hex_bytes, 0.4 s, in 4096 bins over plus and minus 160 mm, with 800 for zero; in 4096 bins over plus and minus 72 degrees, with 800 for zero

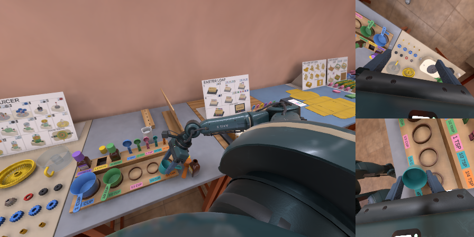R -50 489 292, -53 80 -28, -29 14 95, 55. L -505 166 3, 1 100 -1, -77 0 -64, 110. Base. Head -40 38. Camera 567, 0 61 79, 100 0 0

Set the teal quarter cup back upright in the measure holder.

91B8BB84363F723AAA960800800800800800800000800800800800800
